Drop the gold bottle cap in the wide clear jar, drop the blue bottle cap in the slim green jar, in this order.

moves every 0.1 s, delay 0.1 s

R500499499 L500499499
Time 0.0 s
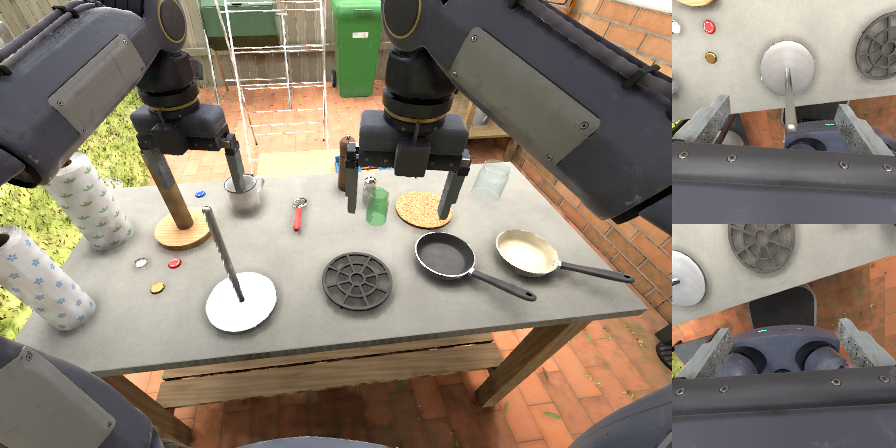C545 R517569331500600500599500490110e559534269 L443576353500600500600500490110e425536279 E506544

E508500
E529500
E560500
E594500
E625500
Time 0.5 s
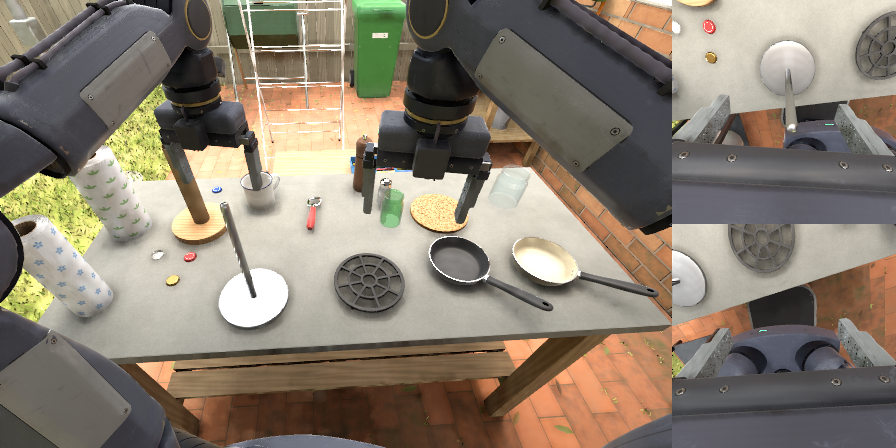C545 R530569328500600500597500477110e563534261 L459576359500600500597500477110e432536288 E514544

E646500
E656500
R500500498 E656500
E644500
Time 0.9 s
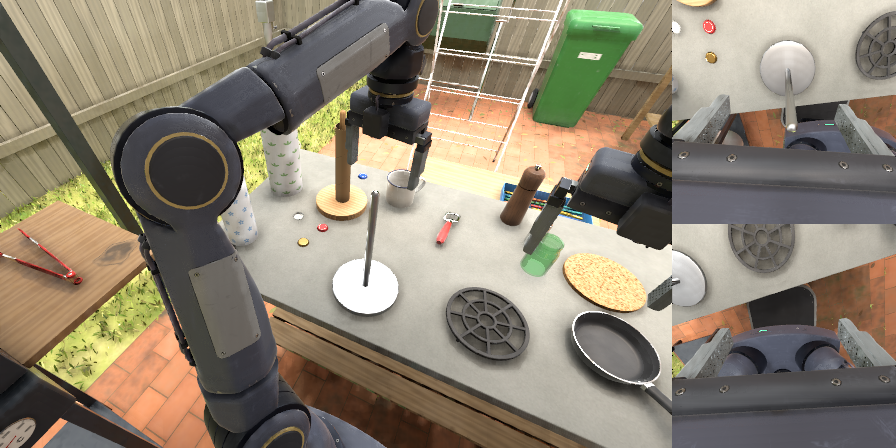C545 R572569299500600500573500432110e569534225 L526576361500600500573500432110e468536312 E543544

E622500
E592499
E556499
hold
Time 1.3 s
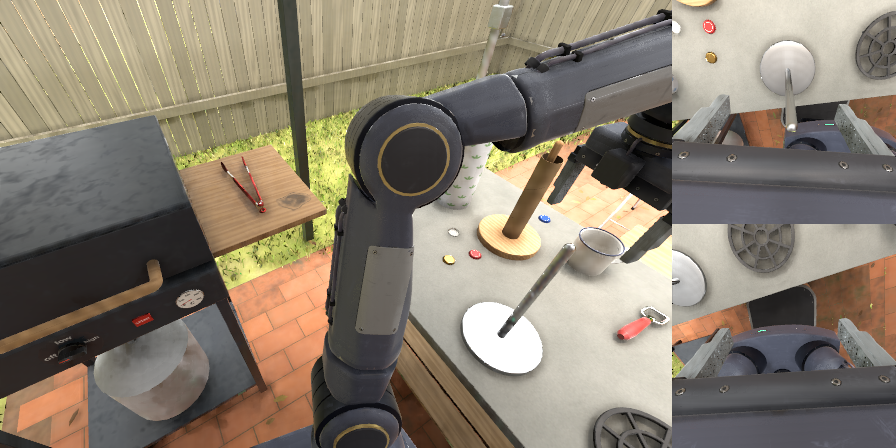C545 R597569246500600500524500403110e553534186 L593576323500600500524500403110e517536315 E576544

hold
hold
hold
hold
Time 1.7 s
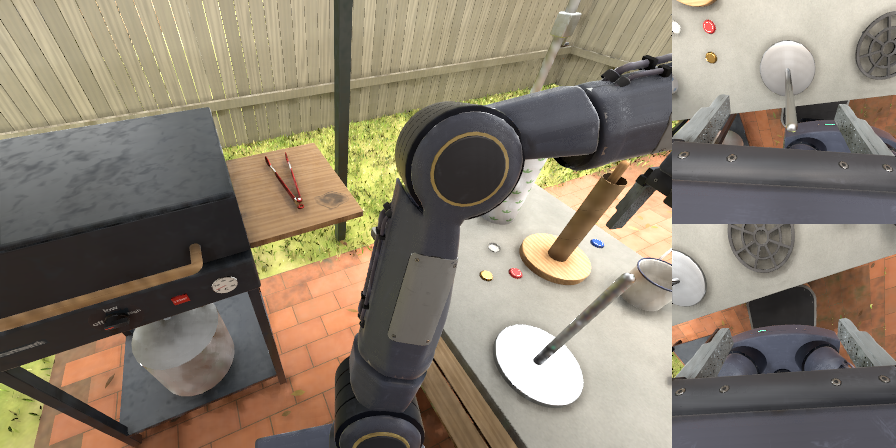C544 R597569240500600500518500402110e550534182 L598576317500600500518500402110e522537313 E580544

hold
L499497511500497500460
L499496524500494500460
L498497538500490500460
L495501547500487500500
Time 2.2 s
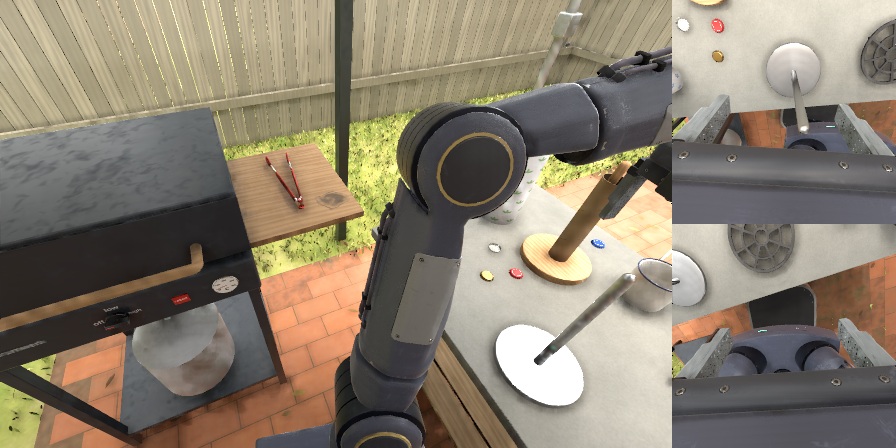C544 R597569240500600500518500402110e550534182 L598575326500600500525500403102e523537314 E580544

L490507551501486500460
L485514551501485500460
L482521545501485499472
L480528541500486499500
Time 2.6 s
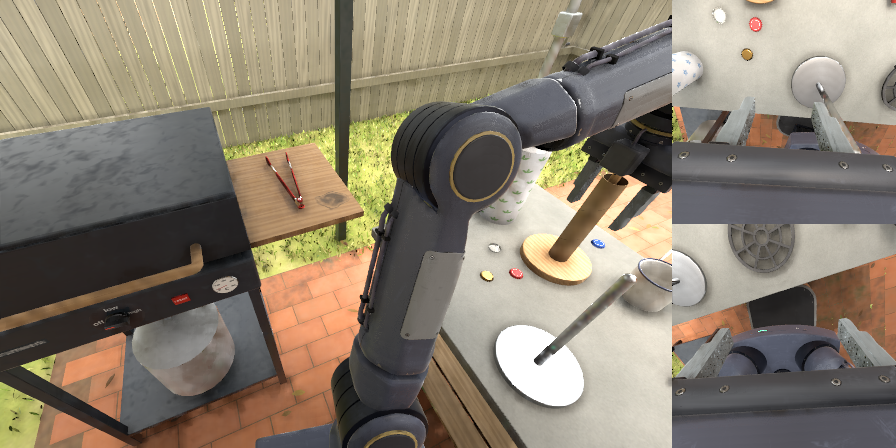C544 R597569240500600500518500402110e550534182 L594579344500600500542500409051e523538316 E580544

L481536535500487500500
L485542529501489500500
L488547521
L491549514
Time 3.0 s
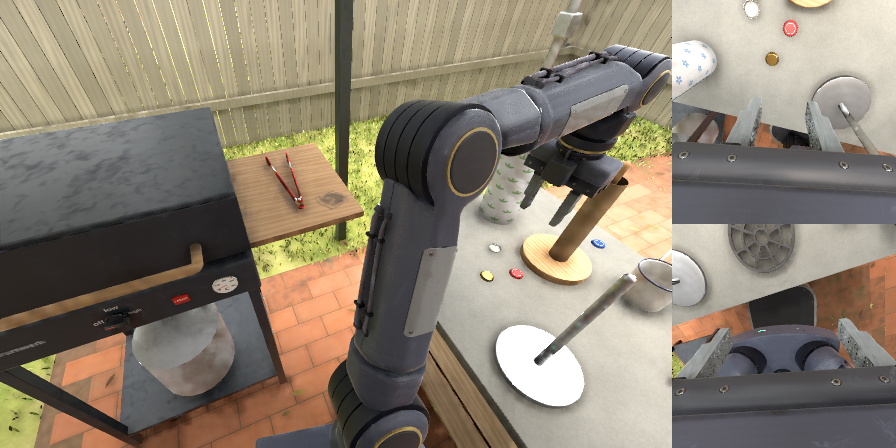C544 R597569240500600500518500402110e550534182 L587598359500600500557500418045e519538318 E580544

L493553509500500500500
L495553506
L497553503
L498553502
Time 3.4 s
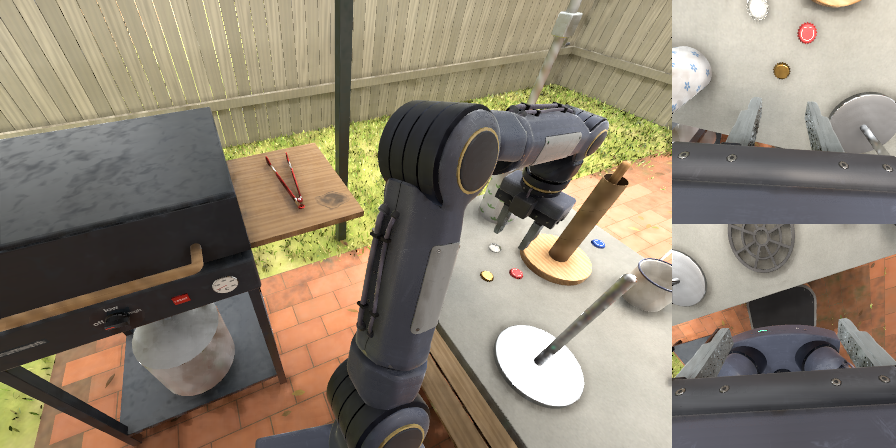C544 R597569240500600500518500402110e550534182 L585617362500600500557500418045e521539320 E580544

L498550501
L498545501
L498534500
L499523500
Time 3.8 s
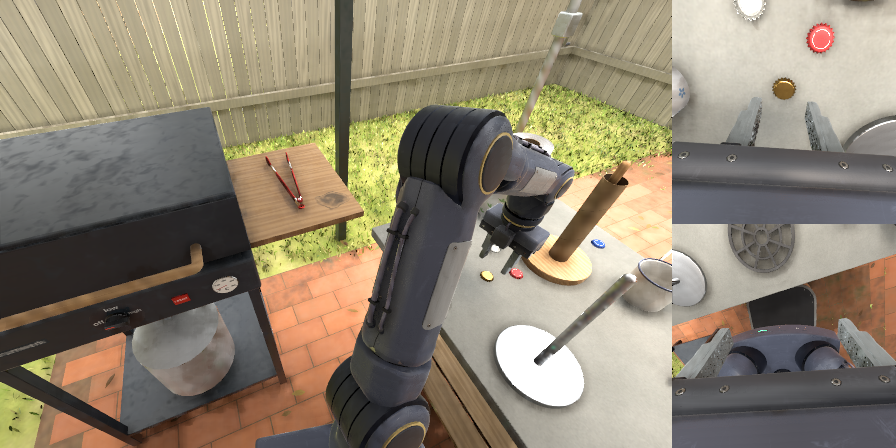C544 R597569240500600500518500402110e550534182 L584639363500600500557500418045e528542324 E580544

L499510500
L499503499
hold
hold
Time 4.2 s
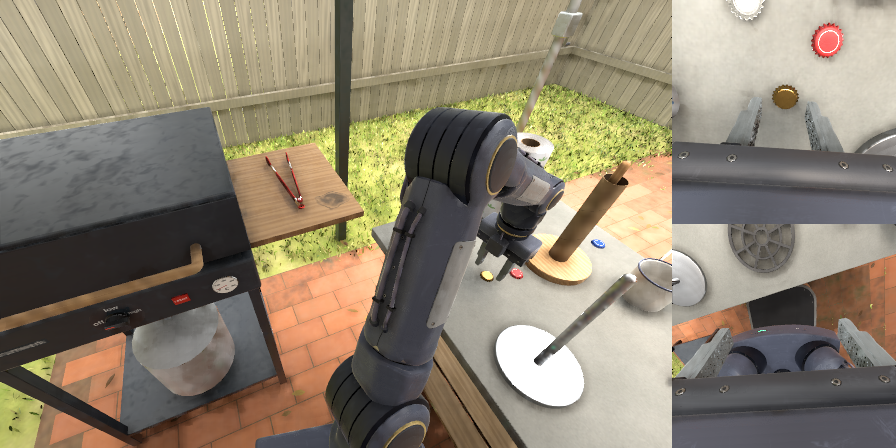C544 R597569240500600500518500402110e550534182 L584642363500600500557500418045e529543325 E580544

hold
hold
L499498499
L499497498
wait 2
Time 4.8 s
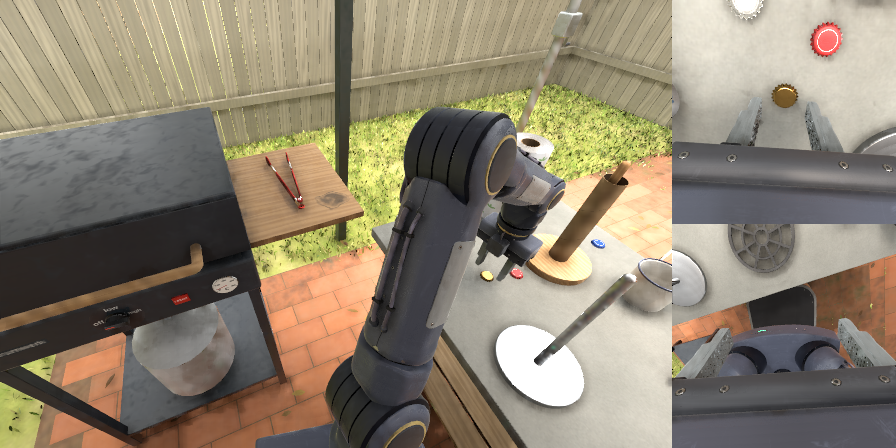C544 R597569240500600500518500402110e550534182 L584641362500600500557500418045e528543324 E580544

hold
L500505500
L500511500
L500512500
L500509499
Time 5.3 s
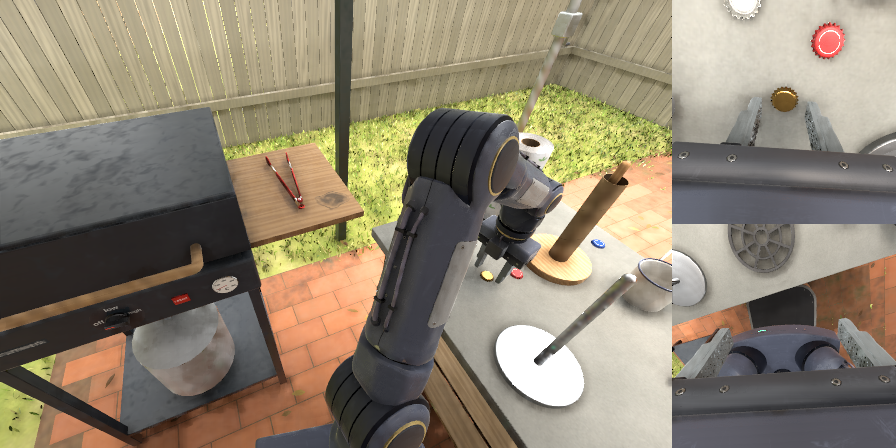C544 R597569240500600500518500402110e550534182 L584645363500600500557500418045e530544325 E580544

L500507499
L500507499
hold
L499501499
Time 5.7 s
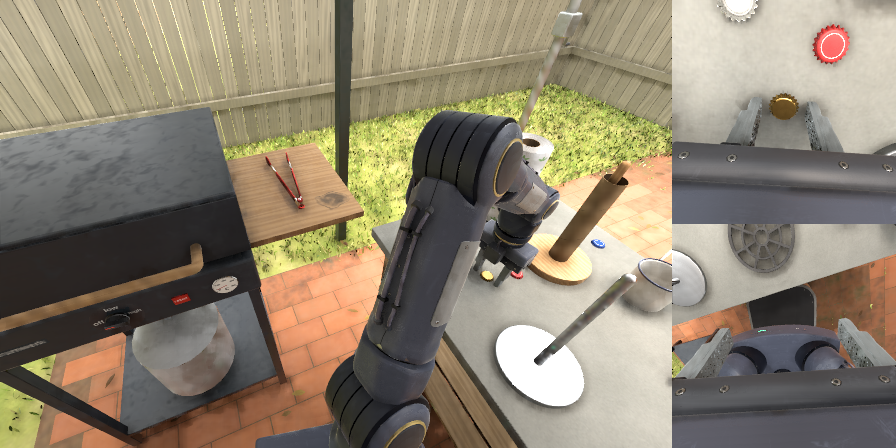C544 R597569240500600500518500402110e550534182 L585648363500600500557500418045e531544326 E580544

hold
hold
L498502499
L498504499
hold
hold
L498504499500500500497
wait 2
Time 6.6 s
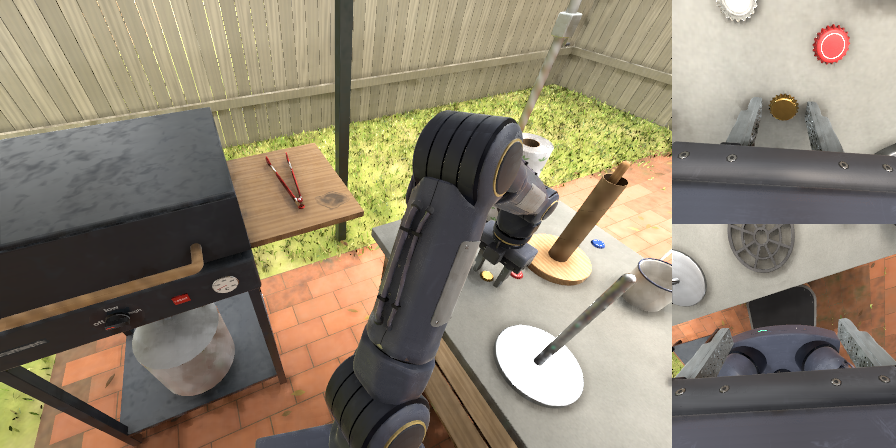C544 R597569240500600500518500402110e550534182 L585648363500600500557500418045e531544326 E580544

hold
L498504499500500500497
hold
L499504499500500500497
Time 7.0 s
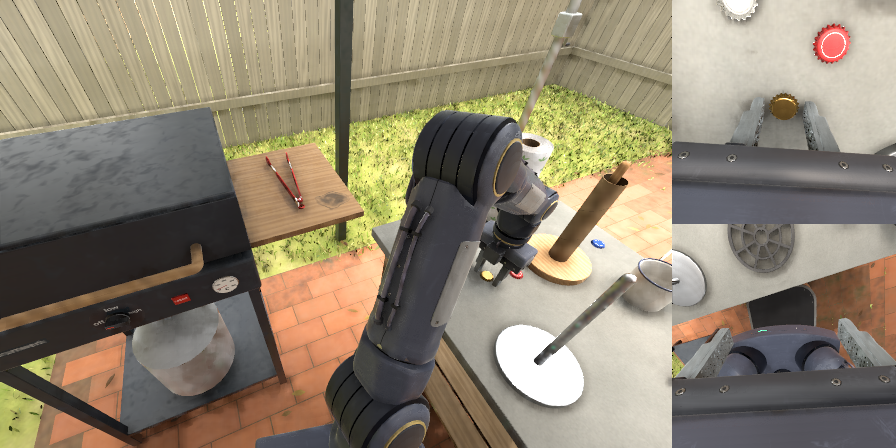C544 R598569240500600500518500402110e550534182 L585648363500600500557500418040e531544326 E580544

hold
L499504499500500500497
hold
L499504499500500500497
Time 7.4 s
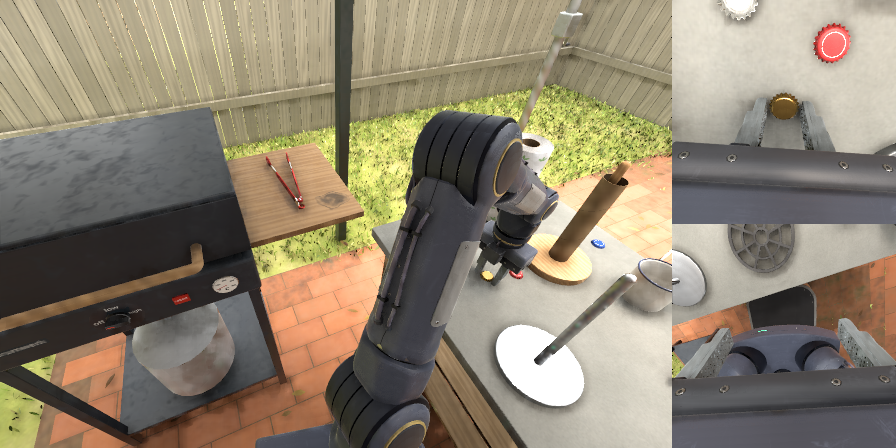C544 R598569240500600500518500402110e550534182 L585648363500600500557500418034e531544326 E580544

hold
L499504499500500500497
hold
R500500498500500500497 L499502499
R505503489500503500500 L499491499
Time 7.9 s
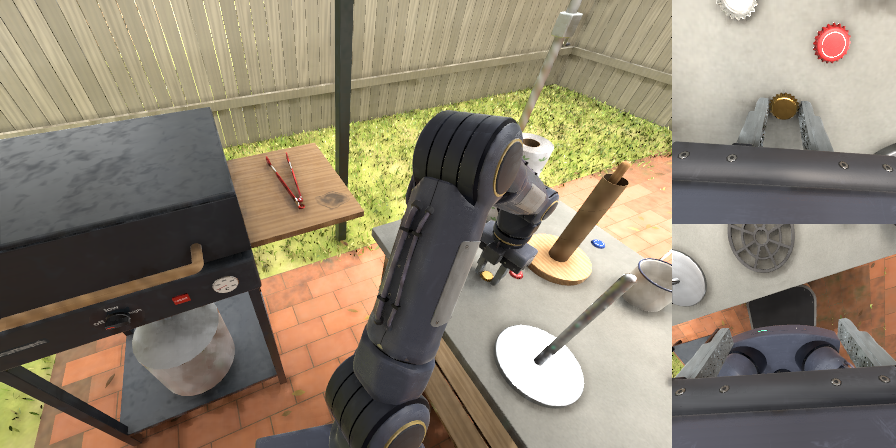C544 R598569240500600500518500402110e550534182 L585648363500600500557500418031e531544326 E580544

R510508477500506500500 L499476499
R516512464500509500500 L499457498
R520515456500511499497 L497446495
R523518451500512499500 L495441491
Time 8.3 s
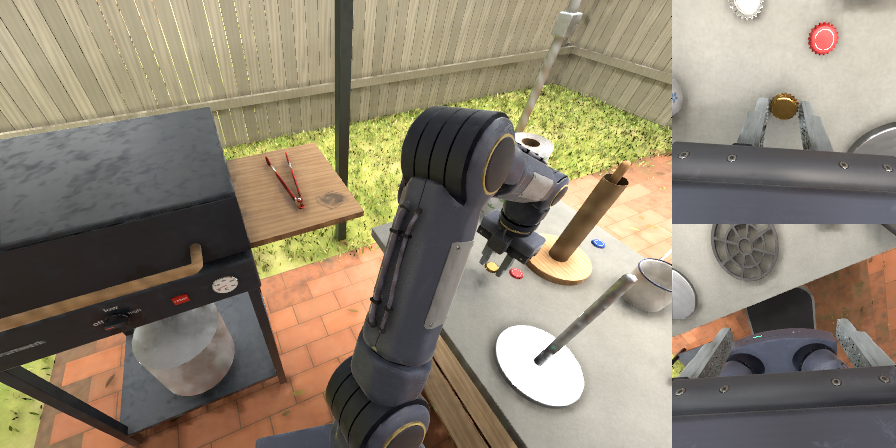C544 R603573229499600500508500400104e549534178 L584636362500600500557500418031e527542324 E580544

R523519450500513500497 L493442487
R523518451500513500500 L492448484
R523517452500512500497 L491455483
R523518451500512499500 L491464484
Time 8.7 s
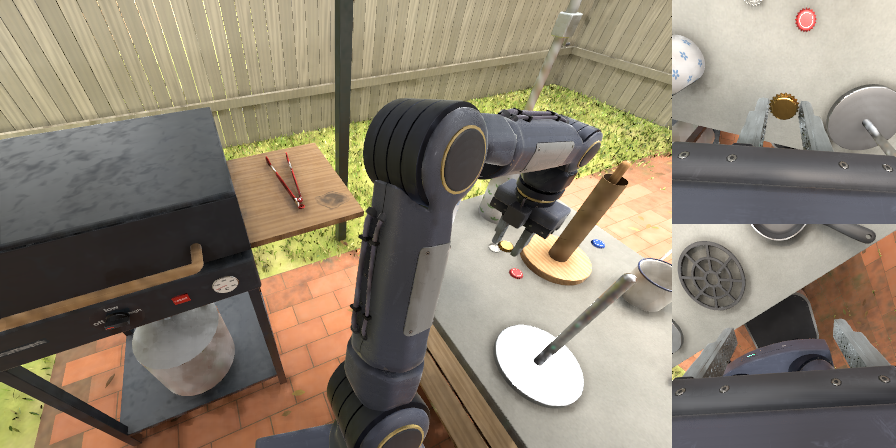C544 R614582207500600500488500401098e546535170 L581612356500600500557500418031e515537317 E580544

R523518451500513499497 L493475488
R523518452500513499500 L496488494
R523518452500512500497
R523518452500512500500
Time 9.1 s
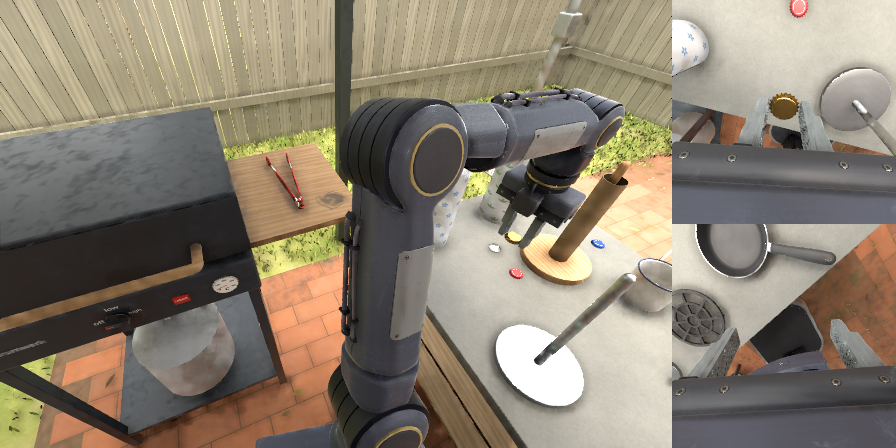C544 R624590188500600500471500404092e548535167 L579605353500600500557500418031e511536316 E580544

R523518451500513500497
R523518453499513499500
R522518452499512499497
R521516456500511499500
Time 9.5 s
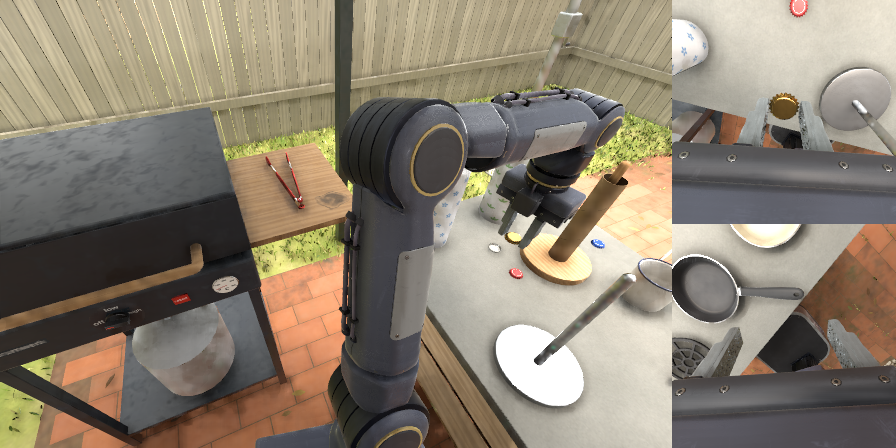C544 R634597168500600500454500411086e555538167 L579605353500600500557500418031e511536316 E580544

R519515459500511500497
R516512468500509500500
R511508477500506500497
R504503489
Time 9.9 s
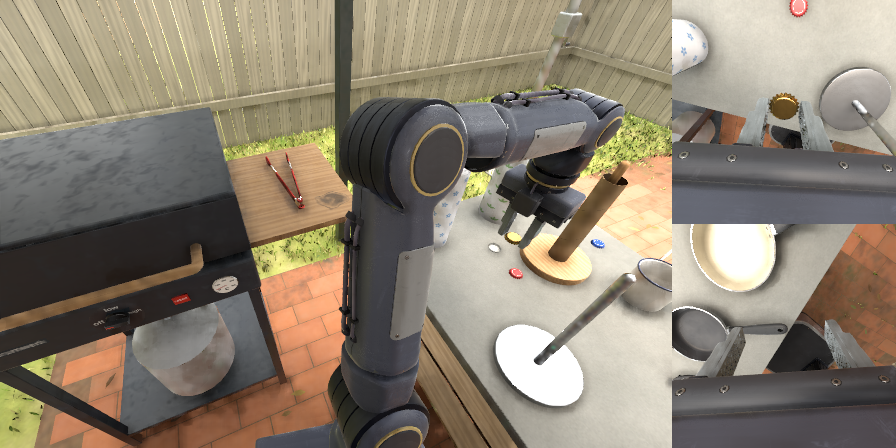C544 R640602155499600501443500418080e563541167 L579605353500600500557500418031e511536316 E580544

R500501496499501499497
hold
R499499500500500500497
hold
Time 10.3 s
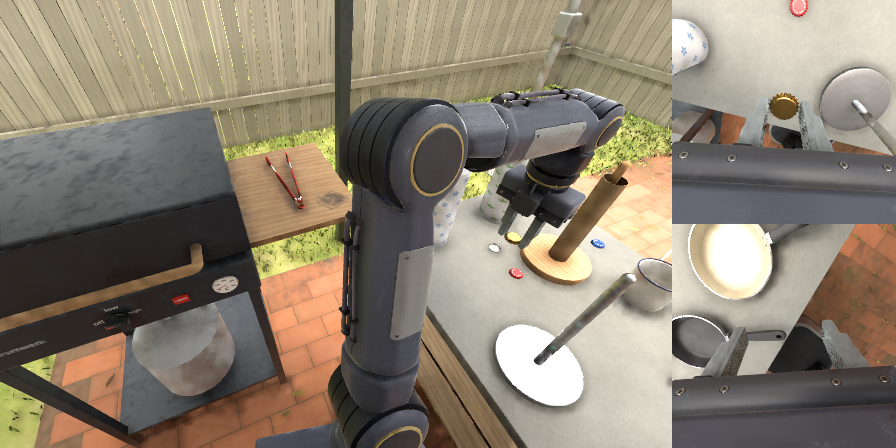C544 R641603154500600500443500418074e564541166 L579605353500600500557500418031e511536316 E580544

R499499500500500500497
hold
R499499500500500499497
hold
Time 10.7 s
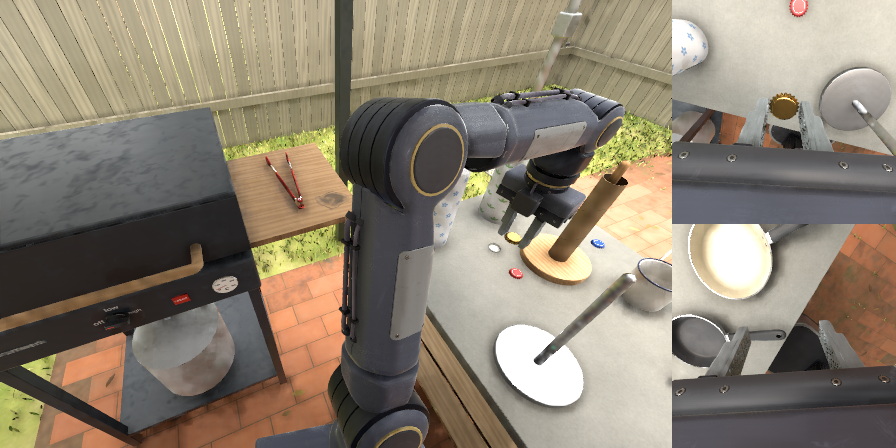C544 R641603154500600500443500418068e563541167 L579605353500600500557500418031e511536316 E580544

R499500500500500500497 L499500500
hold
R499499500500500500497
hold
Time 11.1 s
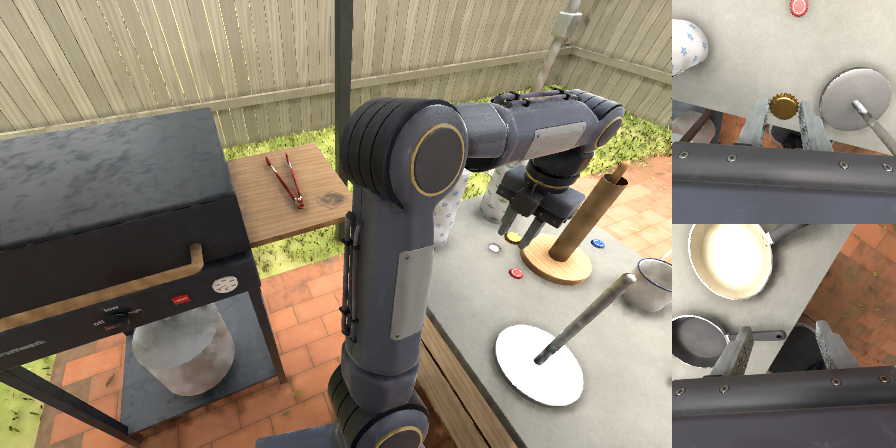C544 R641603154500600500443500418062e563541167 L579605353500600500557500418031e511536316 E580544

R499499499500500500497
hold
R499500500500500500497
hold
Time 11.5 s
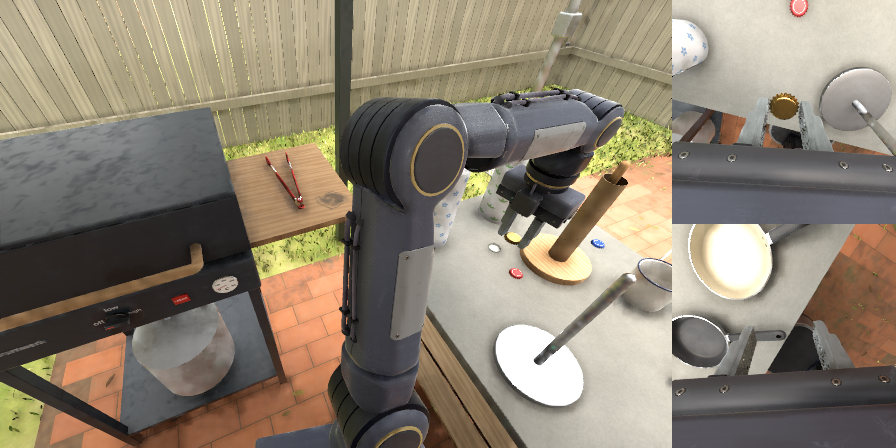C544 R641603154500600500443500418056e563541167 L579605353500600500557500418031e511536316 E580544

R499499500500500500497
hold
R499500500500500500497
R499500500
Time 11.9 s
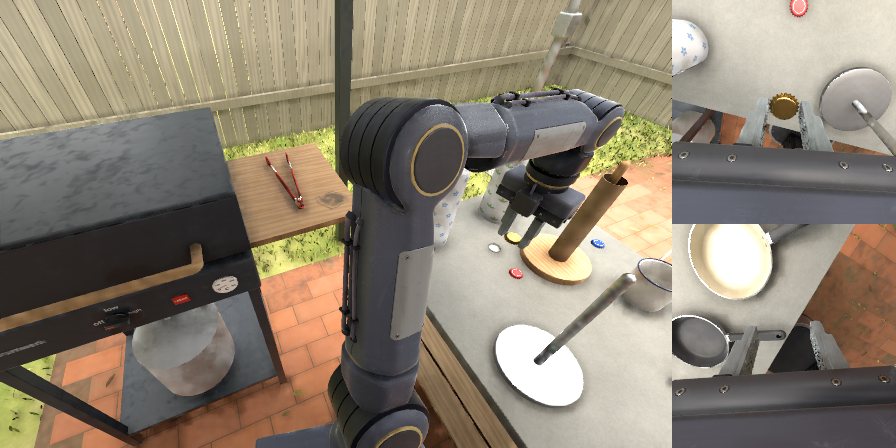C544 R641603154500600500443500418050e563541167 L579605353500600500557500418031e511536316 E580544

R499499500500500500497 L499499500
R499495499e501497501 L499496500e500497500
R499491500e501491501 L499491500e500492500
R499485500e501485501 L499485500e501485500
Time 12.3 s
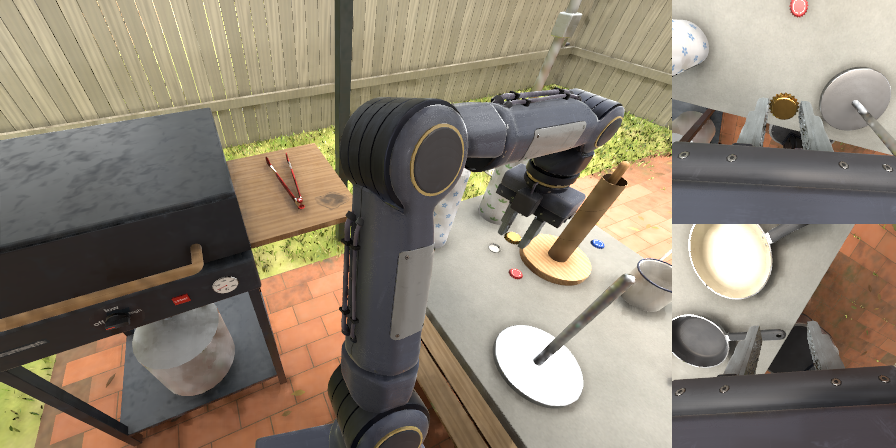C544 R641603154500600500443500418047e564541167 L579605354500600500557500418031e511536316 E580544

R499480500e501480501 L499480500e501480500
R499475499e500478500 L499475499e500478500
R499472500500500500497e500478500 L499472500e500478500
R499473500e500478500 L499472500e500478500
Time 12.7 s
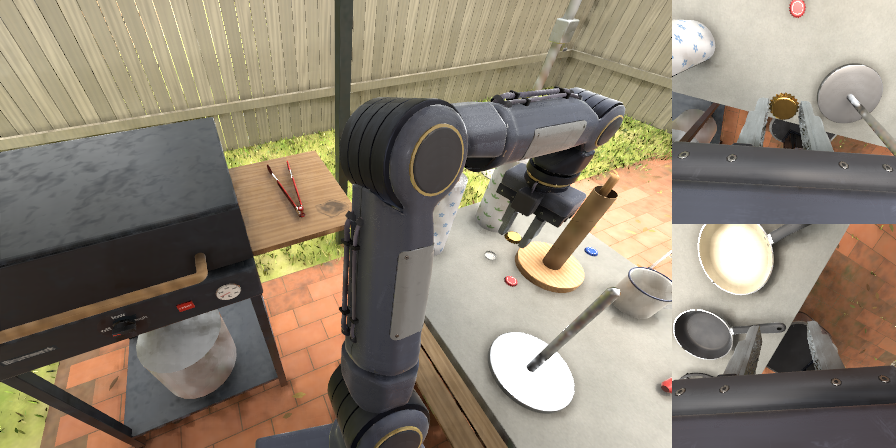C544 R641602154500600500443500418047e564542167 L579605353500600500557500418031e511538316 E580544

R499476500e501478501 L499475499e501478500
R499477499e501478500 L499477499e500478500
R499477499e500478500 L499477500e501478500
R499479500e500479500 L499480500e501479501
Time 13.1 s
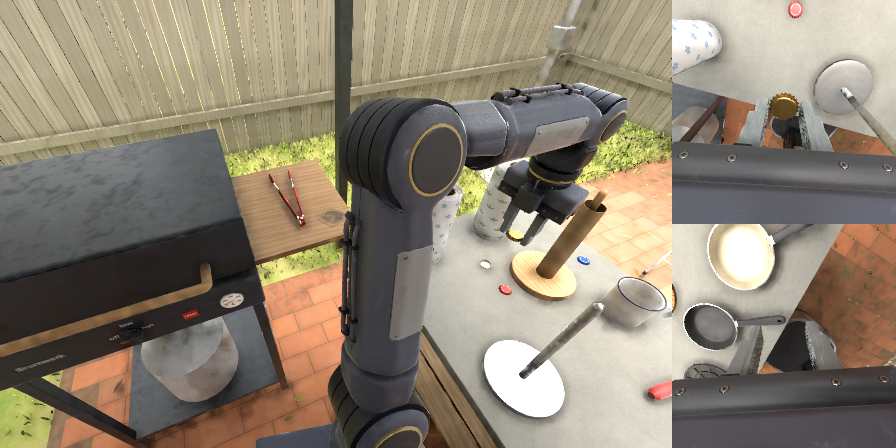C544 R641601154500600500443500418044e564541167 L579603354500600500558500418031e511536316 E580544

R499479500e500479500 L499479499e501479501
R499478500e500478500 L499479500e501478500
R499478499e500478500 L499478500e501478500
R499478499e500478501 L499478500e501478500
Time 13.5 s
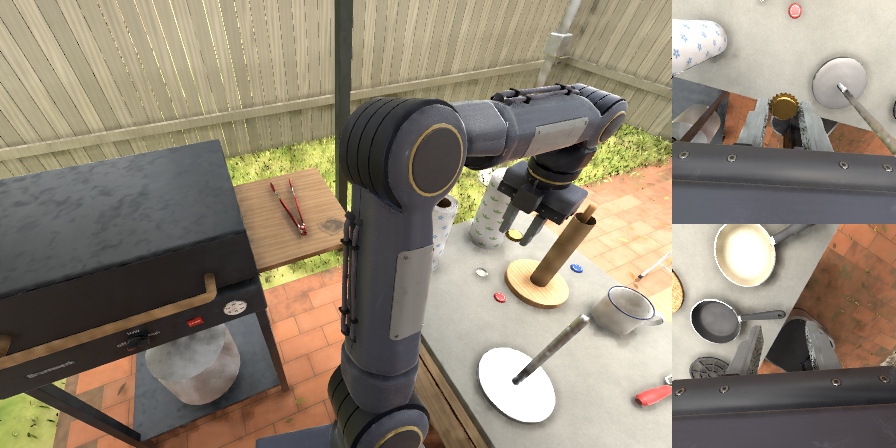C544 R641601154500600500443500418044e564543167 L579604354500600500558500418031e511538316 E580544

R499477500e500478501 L499476500e500478500
R499477500e500478500 L499477500e501478500
R499478500e500478500 L499478500e501478500
R499478499e500478500 L499479499e501478500
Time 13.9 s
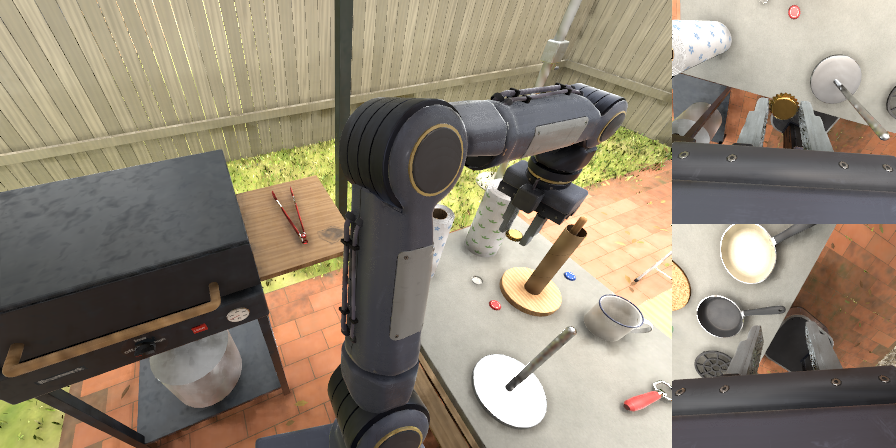C544 R641601154500600500443500418044e564543167 L579604354500600500557500418031e511537316 E580544

R499478500e500478500 L499478499e500478500
R499479500e500479500 L498479500e500479501
R499482500e500478500 L498482500e501479501
R499487499e500482500 L499488500e502483500
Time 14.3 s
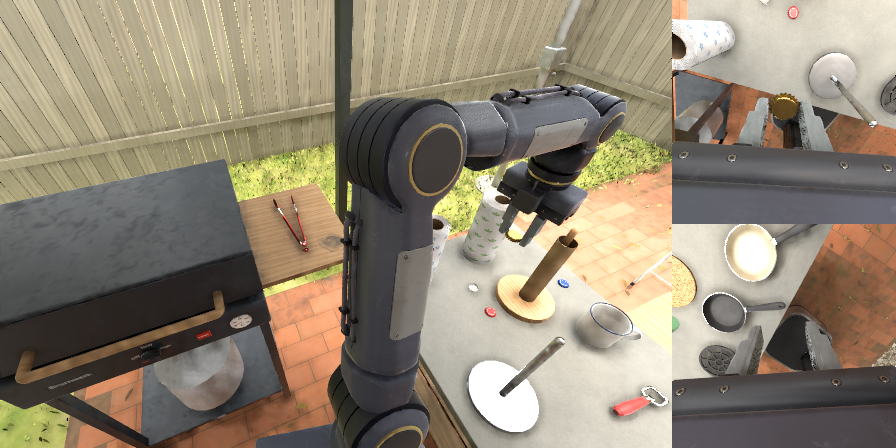C544 R641602154500600500443500418044e564541167 L579604354500600500557500418031e511536316 E580544

Re500490501 L499493500
hold
hold
hold
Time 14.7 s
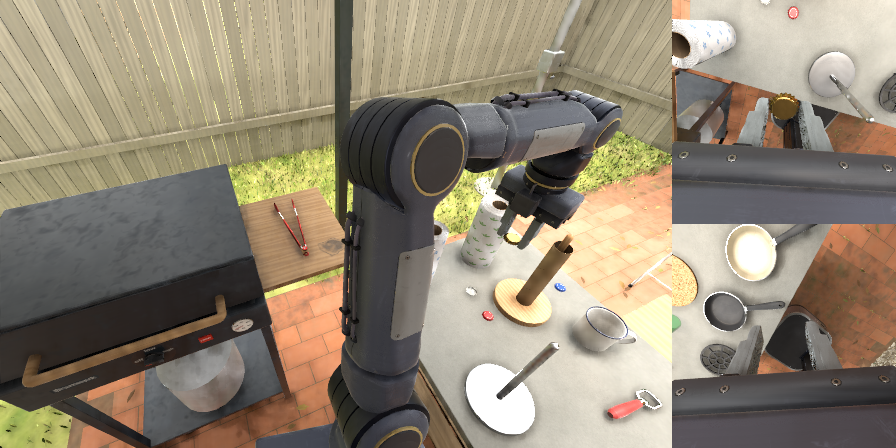C544 R641603153500600500443500418044e564542167 L579606354500600500557500418031e511536316 E580544

L499499499
E499501
E491501
E472502
E446503
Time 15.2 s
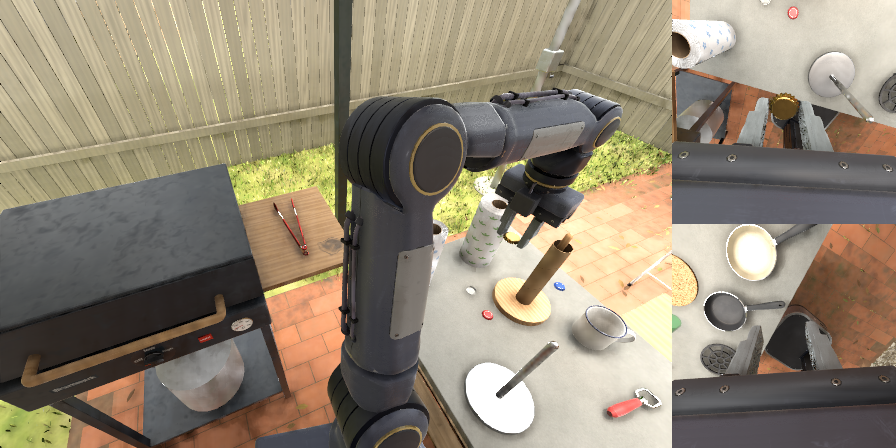C544 R641603154500600500443500418044e564541167 L578606354500600500558500419031e510536316 E580544

E416504
E389506
E364507
E345508
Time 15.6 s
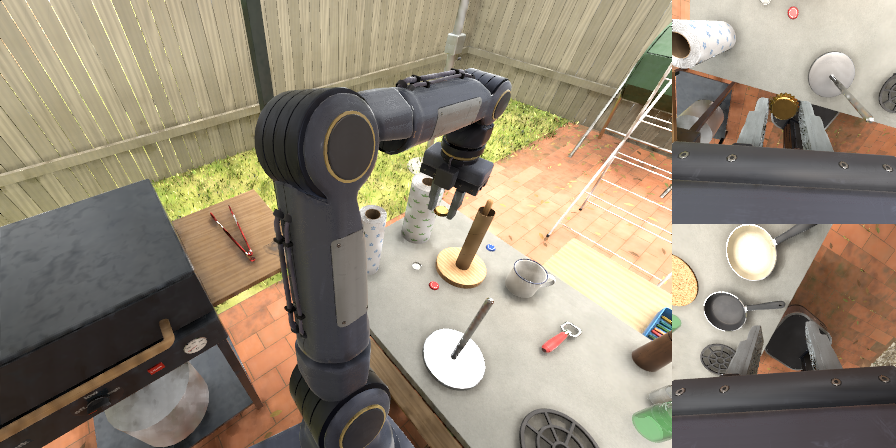C545 R657603199500600500469500405044e580541189 L541605372500600500579500438031e486536317 E563545

E331509
E324509
R499499499 E323509
E326509
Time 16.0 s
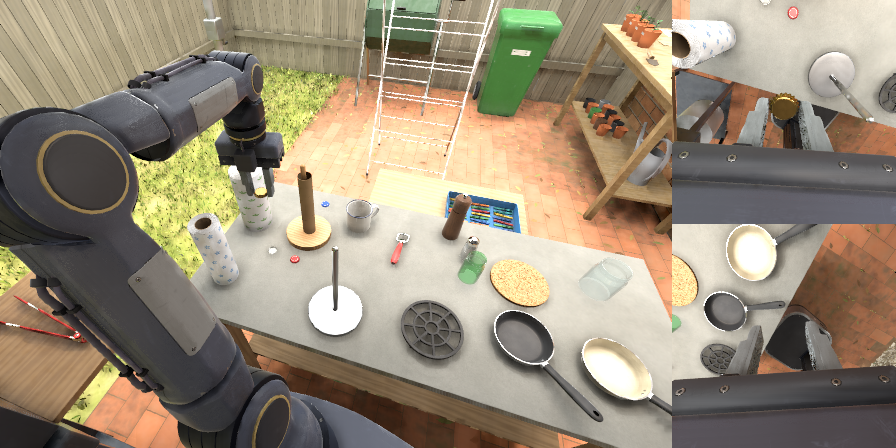C547 R644602306500600500534500406044e588541250 L444605370500600500600500500031e436535293 E525547

E338508
E356508
E379506
E406505
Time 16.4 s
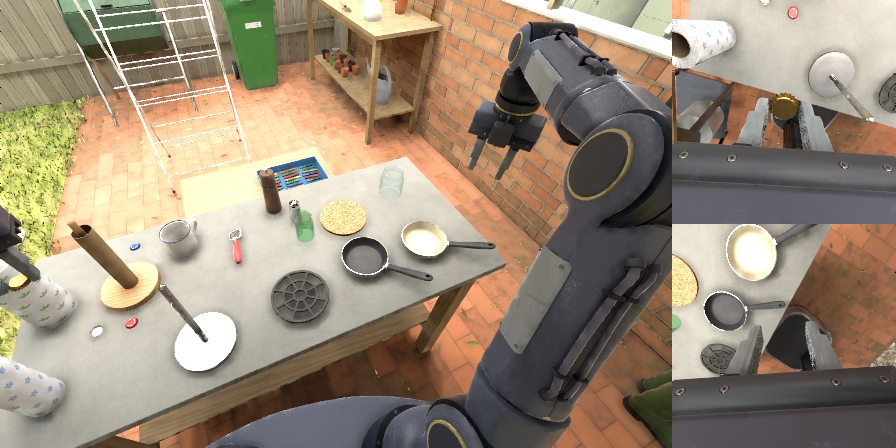C550 R551601388500600500590500456044e550540310 L364604296500600500572500570031e411535234 E481549

E437503
hold
hold
hold
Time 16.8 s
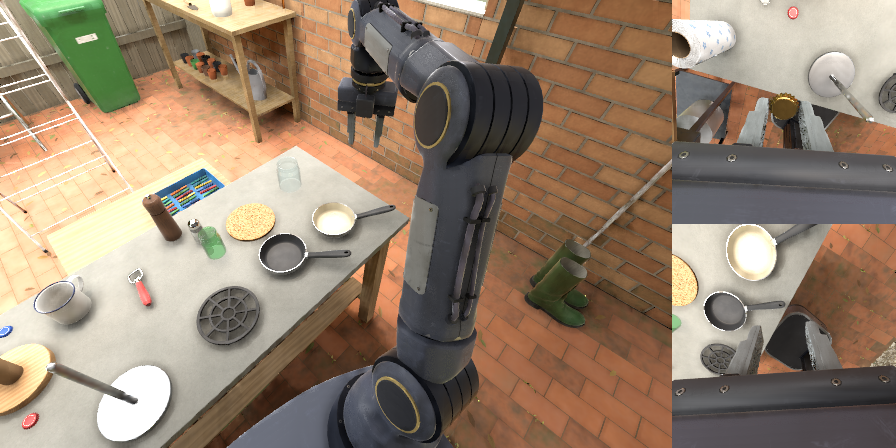C550 R508601397500600500598500482044e528540321 L352604258500600500551500586031e414535211 E466550

hold
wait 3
B500500501
B500501506
B501501514
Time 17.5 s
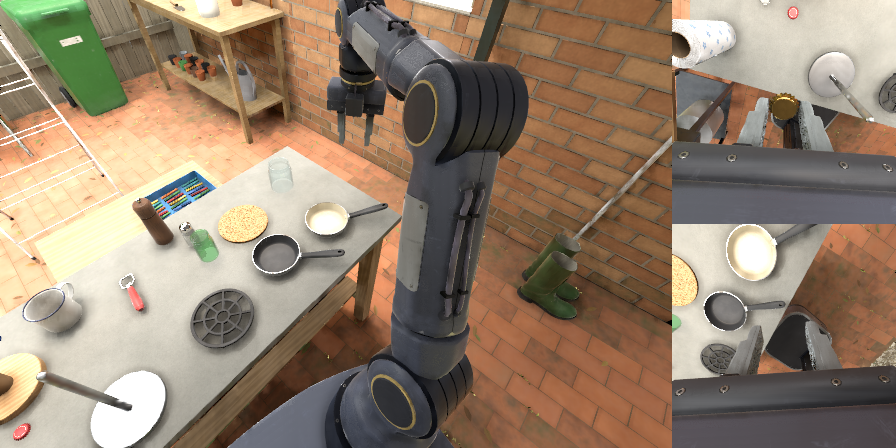C550 R506601397500600500598500483044e527540322 L351604257500600500550500587031e414535210 E465550

B502502524
B502503532
B502504540
B503504547
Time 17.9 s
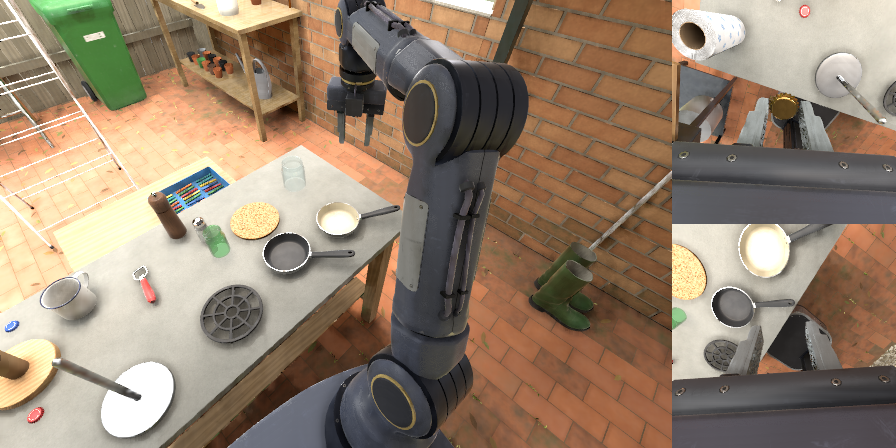C551 R506601397500600500599500483044e527540322 L351604257500600500550500587031e414535210 E465550

B504504553
B504505561
B504506566
B504507572
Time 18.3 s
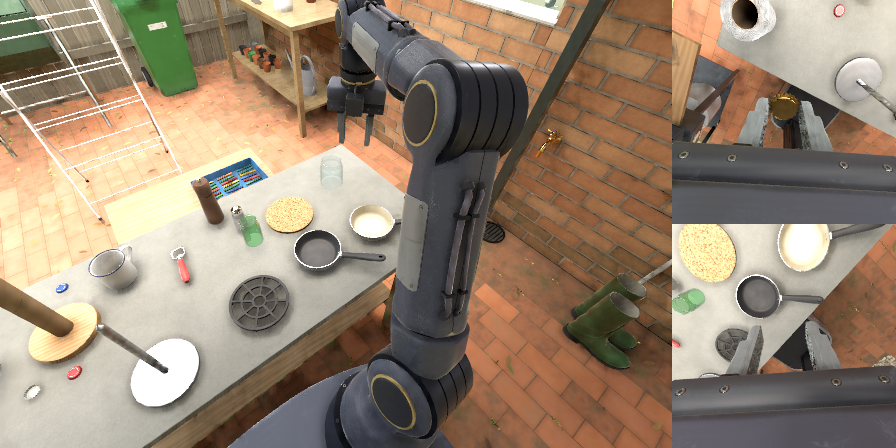C551 R506601397500600500599500483044e527540322 L351604257500600500550500587031e414535210 E465550

B505507577
B505507580
B505508584
B505508587
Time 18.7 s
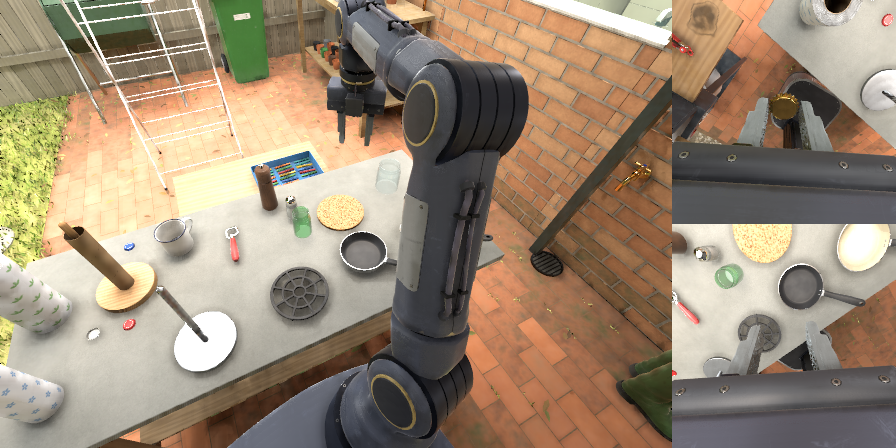C550 R506601397500600500599500483044e524540323 L351604257500600500550500587031e415535208 E465550

B505508588
B505508588
B506508588
B506508586
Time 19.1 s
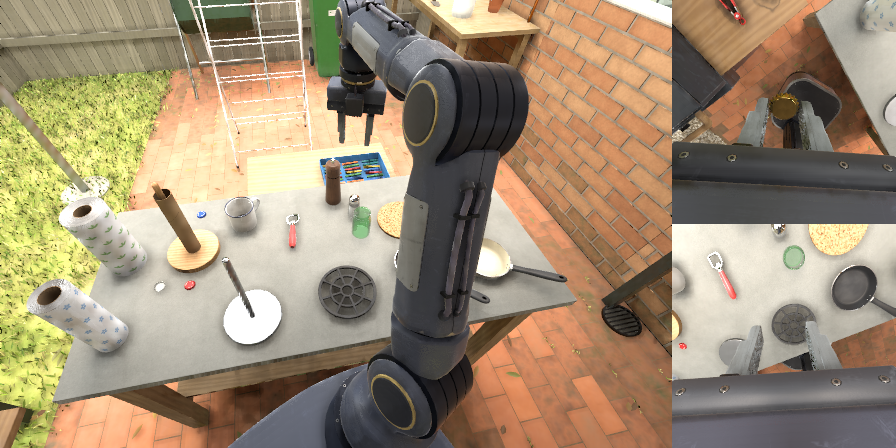C550 R506601397500600500599500483044e527540322 L352604257500600500550500587031e414535210 E465550

B505508585
B505508585
B505507581
B504507575
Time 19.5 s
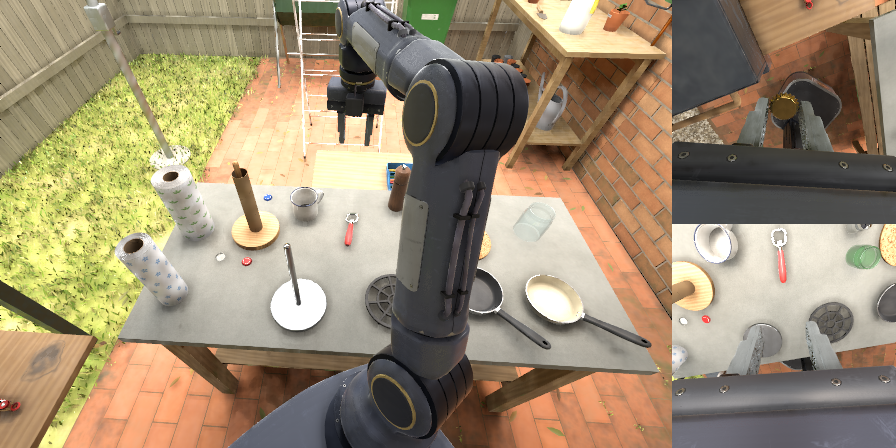C550 R506601397500600500599500483044e527540322 L352604257500600500550500587031e415535210 E465550

B504506570
B504506564
B504505559
B503505552
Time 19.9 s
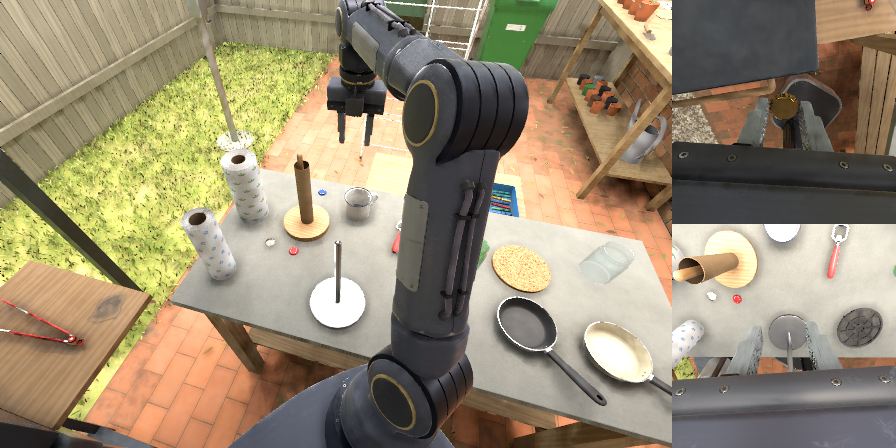C550 R506601397500600500599500483044e527540322 L352604257500600500550500587031e414535211 E465550

B503504544
B502503538
B502502529
B501502520
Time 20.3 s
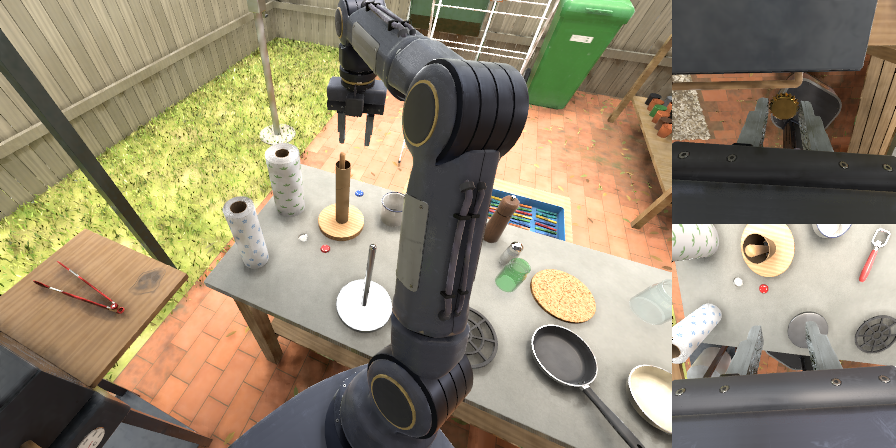C550 R506601397500600500598500483044e527540322 L352604257500600500550500587031e415535211 E465550

B501501512
B501500507
B503498511
B506497525
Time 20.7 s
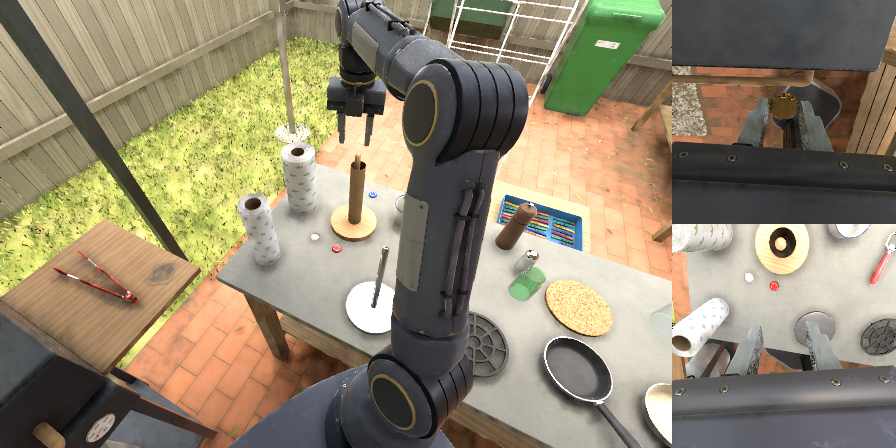C550 R506601397500600500598500483044e527540322 L352604257500600500550500587031e415535211 E465550

B509494541
B512493555
B514491565
B516491572
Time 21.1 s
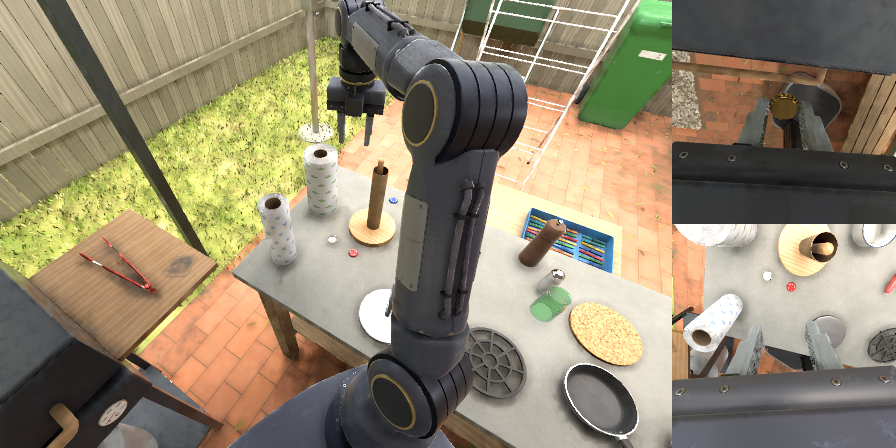C550 R506601398500600500599500483044e524540324 L351604257500600500550500587031e415535210 E465550

B517490575
B517490574
B516491571
B514492563
